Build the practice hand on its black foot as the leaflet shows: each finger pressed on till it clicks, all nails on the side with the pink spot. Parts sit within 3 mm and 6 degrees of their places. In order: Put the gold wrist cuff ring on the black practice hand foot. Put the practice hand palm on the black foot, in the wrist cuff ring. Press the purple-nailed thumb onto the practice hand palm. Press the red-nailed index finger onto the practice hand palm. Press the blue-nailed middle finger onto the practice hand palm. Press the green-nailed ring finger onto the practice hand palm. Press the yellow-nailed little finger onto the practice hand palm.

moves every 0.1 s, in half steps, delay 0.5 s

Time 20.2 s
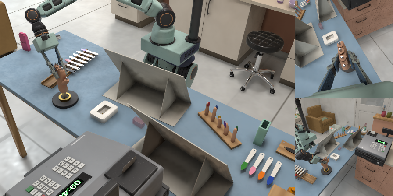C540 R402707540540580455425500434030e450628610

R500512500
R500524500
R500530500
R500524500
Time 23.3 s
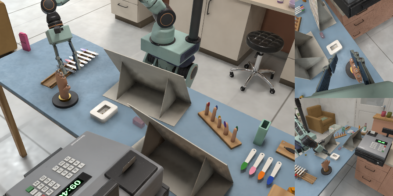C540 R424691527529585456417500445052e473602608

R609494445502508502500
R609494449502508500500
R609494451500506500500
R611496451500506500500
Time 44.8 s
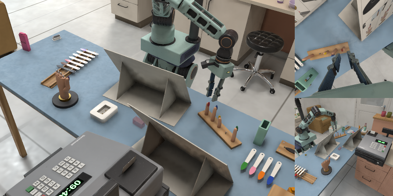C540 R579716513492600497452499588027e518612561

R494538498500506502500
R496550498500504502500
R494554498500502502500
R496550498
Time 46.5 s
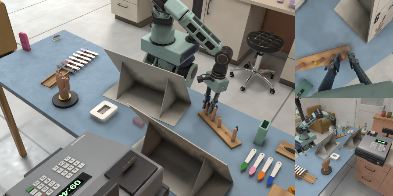C540 R577734513491599497454499589022e520619555

hold
R500480500
R498458502500498500500
R490432507502492496500e472472526
R481416511504484494500e454466535
R469400512505478492500e445462546
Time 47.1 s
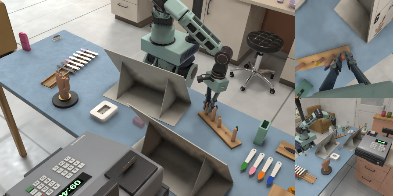C540 R577734513491599497454499589016e520619555

R461392515507472492500e441464552
R449392515509470491500e437470552
R439396514509468491500e437478548
R431402512511466491500
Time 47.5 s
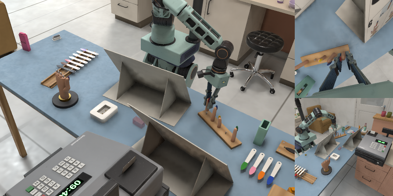C540 R576723513493600496450499587016e515612561

R423410511513464491500
R414418507513462491500
R406424506514462493500
R398432506514462495500
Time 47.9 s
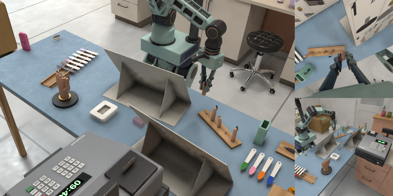C540 R566700516500600500434500575016e501605573

R394442505512462495500
R388450503512462497500e460524505
R386456503510462499500e466526500
R386462503510462499500
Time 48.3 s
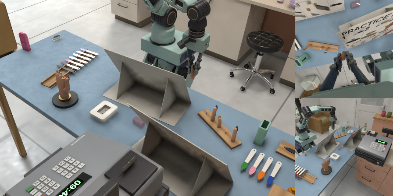C540 R549681518506599509416500554016e488605581

R382466503508464501500
R380472504506464502500e491496515
R378478506504464502500e502480524
R378480506502466502500e506476528
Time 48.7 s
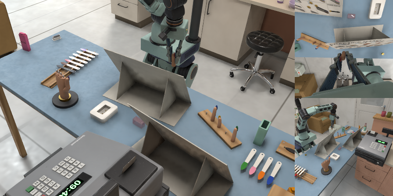C540 R529669520507598518405501532016e481608583

R376486506498466502500e500484528
R376494508496468502500e494488530
R376502510494470502500e482498529
R377510512494470500500e474504532
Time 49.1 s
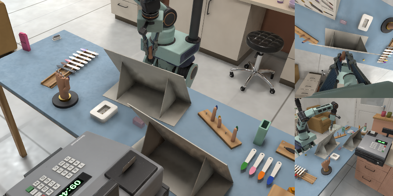C540 R500661521501597525400501502016e476609587

R378518512492472499500e476504534
R383526513490474499500
R387534515488476497500
R387544517488478497500
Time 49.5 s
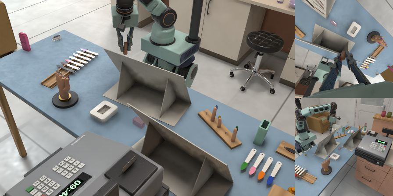C540 R474658523496597523403501478016e474607593

R389552517486480495500
R395556519486480493500
R397558521486480493500
R403564520485482491500
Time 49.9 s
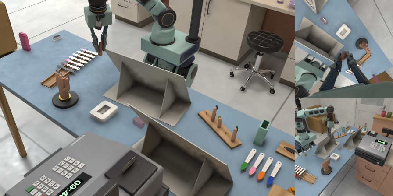C540 R448663526494599516409501458016e467610600

R413568520485482491500
R435562516488486493500
R459548511492490495500
R482524505496494498500
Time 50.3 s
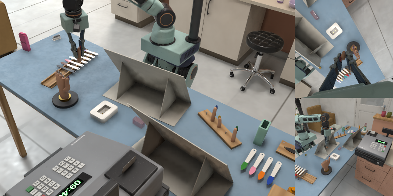C540 R424674530498600505417501444016e457620608

hold
hold
hold
hold
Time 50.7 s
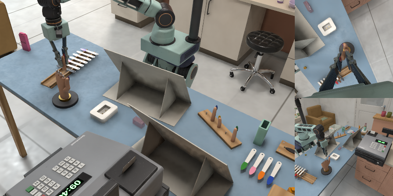C540 R408688534506600496425501434016e449630612

R504510496500504500500
R505518492500508500500
R503518492
R502516496
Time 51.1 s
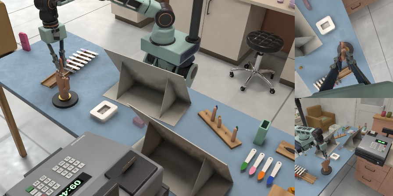C540 R407690534506600494426501433016e449631612

R500516500
R498514502
R500510500
hold
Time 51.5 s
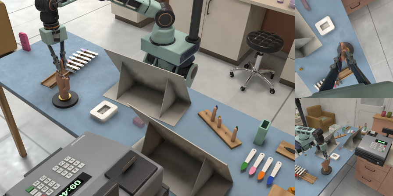C540 R407693533506600494424501435016e448631612

hold
hold
R500506500
R500512500
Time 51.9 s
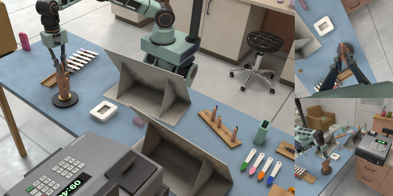C540 R407696533506600494424501435016e448632612

R500516500
R500514500
R500512500
hold
hold
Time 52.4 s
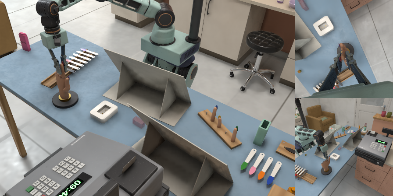C540 R407697533506600494424501435016e448633613

R500506500
R500500500
R500496500
hold
R500496500
hold
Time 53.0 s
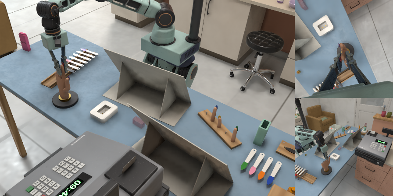C540 R407697533506600494424500435016e447633613

hold
R500500500
R500502500500500500515
R500502500500500500512
hold
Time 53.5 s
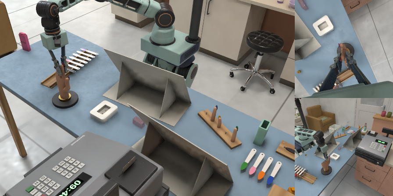C540 R407697533506600494424501435016e448633613

hold
hold
hold
R500474502
R500446502500502500500
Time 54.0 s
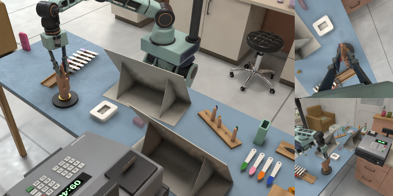C540 R407697533506600494424501435028e447633613

R508426497500508500500
R521426491500514498500
R553428483500526498500
R587436478500536500500
R609450477498540500500
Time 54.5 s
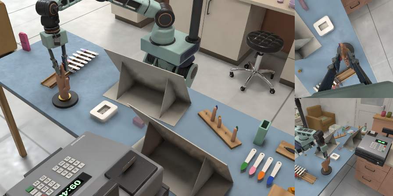C540 R407692533506600494423501436028e449631612

R615464479498540498500
R617474481498538496500
R621478480498536496500e539452518
R623484482498536498500e543454515
